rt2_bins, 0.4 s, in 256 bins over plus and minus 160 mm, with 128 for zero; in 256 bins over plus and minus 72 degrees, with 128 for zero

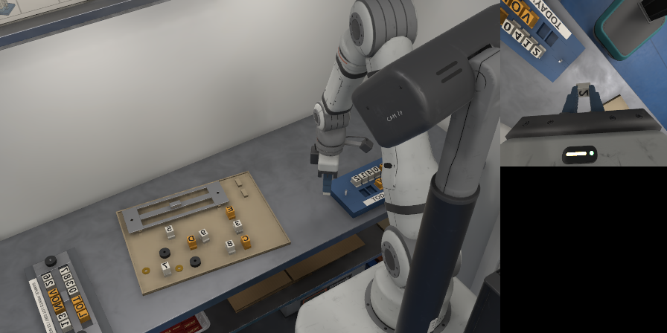R 464 -103 112, -1 0 -100, -77 64 1, 20. Base. Camera -361 558 1159, 64 -34 -68, -50 -86 -4

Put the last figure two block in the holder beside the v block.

0 121 47 118 128 127 178 255 128 128 128
